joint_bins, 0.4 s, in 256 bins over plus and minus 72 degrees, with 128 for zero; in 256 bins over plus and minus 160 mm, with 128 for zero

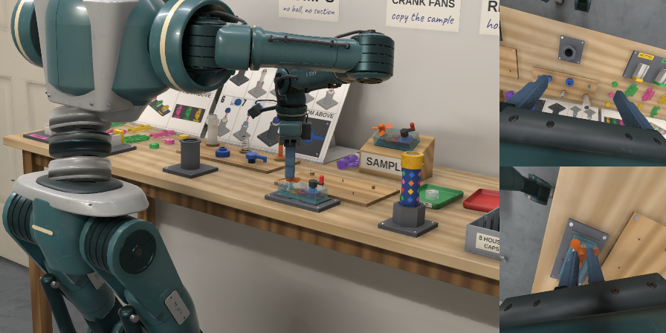R joints 85 48 -105 117 -102 75 -55, 384 -180 64, 0 0 -100, 82 58 0, 14. L joints 107 49 -85 109 106 -102 63, 409 198 305, 0 0 -100, 0 100 0, 110. Torso joints 404. Base. Camera -1061 -1267 562, 74 62 -26, 64 -77 1

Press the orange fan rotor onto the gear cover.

127 128 128 128 127 127 128 0 128 128 128 128 128 128 128 255 128 128 128 128
